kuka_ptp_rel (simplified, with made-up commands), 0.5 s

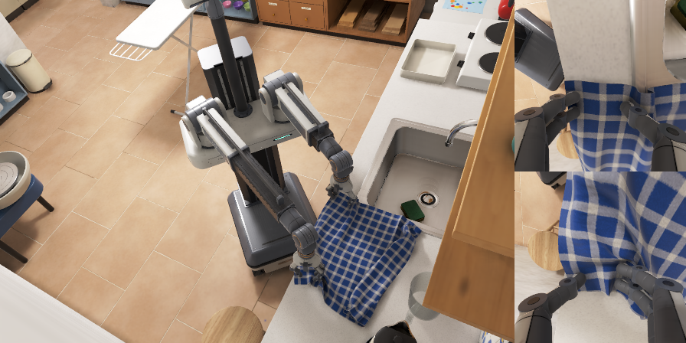R joints -16 88 276 -6 -84 -48, 742 4 929, 10 -8 -99, 43 90 -3, 39, tips 0 -28 145, 12 29 146, -12 27 146. L joints 10 87 24 0 -87 -156, 486 250 928, 0 0 -100, 82 57 0, 54, tips 0 36 145, 12 -35 147, -12 -35 147. Torso joints 689. Camera 1329 -107 2336, -62 4 -78, 28 94 -17

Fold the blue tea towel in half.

R: PTP_REL {A1 0.55, A2 -0.05, A3 -0.5, A4 1.67, A5 -0.13, A6 -0.94}
R: GRIP(40.3)
R: SET_thumb({thumb_x 0.0, thumb_y 3.1, thumb_z -0.2})
R: SET_index({index_x 0.0, index_y -3.1, index_z 0.8})
R: SET_middle({middle_x 0.0, middle_y -2.1, middle_z -0.1})
L: GRIP(52.8)
L: SET_thumb({thumb_x 0.0, thumb_y -2.5, thumb_z 0.0})
L: SET_index({index_x 0.0, index_y 2.1, index_z -0.3})
L: SET_middle({middle_x 0.0, middle_y 2.0, middle_z 0.4})
